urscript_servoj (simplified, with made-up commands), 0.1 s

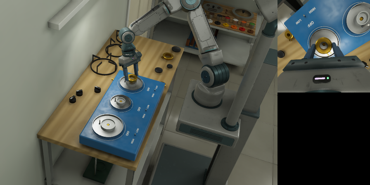R joints 44 43 63 111 -28 64 -117, 469 52 122, -26 15 -95, 51 86 0, 57. Torso joints 538. Base. Camera 143 1412 1246, 15 -74 -66, -95 -29 11
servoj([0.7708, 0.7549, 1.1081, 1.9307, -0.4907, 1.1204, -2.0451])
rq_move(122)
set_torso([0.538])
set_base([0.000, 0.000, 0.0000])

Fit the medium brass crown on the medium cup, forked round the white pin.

servoj([0.7720, 0.7616, 1.1053, 1.9369, -0.4949, 1.1061, -2.0458])
rq_move(146)
set_base([0.000, 0.000, -0.0001])
